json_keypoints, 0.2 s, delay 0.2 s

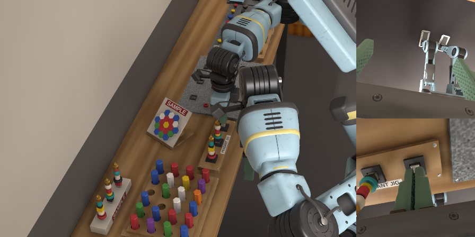R 518 -57 872, 0 0 -100, 1 -100 0, 2. L 355 293 1093, 0 0 -100, 0 -100 0, 110. Base. Camera 187 1230 2040, 26 -71 -66, -95 -30 -5
{"right": {"points": [518.5, -56.9, 991.6, 517.9, -46.1, 871.6, 518.2, -67.9, 871.6]}, "left": {"points": [354.9, 293.6, 1213.0, 355.0, 228.4, 1093.1, 354.8, 358.4, 1092.9]}, "base": [0.0, 0.0, 0.000]}

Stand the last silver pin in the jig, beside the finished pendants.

{"right": {"points": [518.5, -56.8, 990.1, 517.8, -40.0, 870.1, 518.2, -73.9, 870.1]}, "left": {"points": [355.4, 293.6, 1212.9, 355.5, 228.4, 1093.0, 355.3, 358.4, 1092.8]}, "base": [-0.1, 0.1, 0.000]}
